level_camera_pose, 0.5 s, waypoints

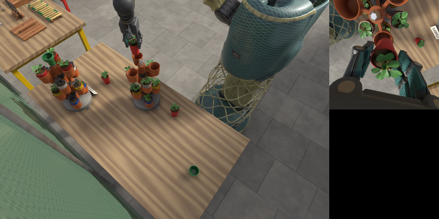R -162 688 808, 2 99 17, -99 0 15, 52. Base. Camera 1129, 0 86 50, 100 0 0
R460672452502599517401500515052 B500500500

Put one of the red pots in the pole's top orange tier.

R461673452503599517401500516052
